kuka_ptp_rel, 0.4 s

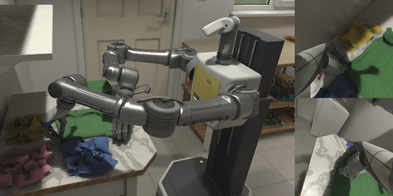R joints 85 40 -66 104 -102 56 -157, 526 92 819, 4 8 -100, 47 88 9, 27, tips 15 31 134, 25 74 135, 6 74 135, -11 73 132. L joints 92 36 -72 56 -101 73 -144, 775 60 830, -17 2 -99, -98 8 17, 0, tips 18 -48 133, 25 -61 136, 6 -55 133, -11 -53 132. Torso joints 478. Base. Camera 730 913 1457, -29 -82 -49, -95 31 5

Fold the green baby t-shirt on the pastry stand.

R: PTP_REL {A1 -0.16, A2 -0.03, A3 -0.10, A4 0.04, A5 -0.21, A6 -0.11, A7 0.04}
R: GRIP(3.2)
R: SET_thumb({thumb_x 1.5, thumb_y 18.3, thumb_z -4.9})
R: SET_index({index_x -1.0, index_y -10.1, index_z -1.9})
R: SET_middle({middle_x 0.0, middle_y -4.2, middle_z -1.0})
R: SET_ring({ring_x 0.0, ring_y -4.2, ring_z 0.0})
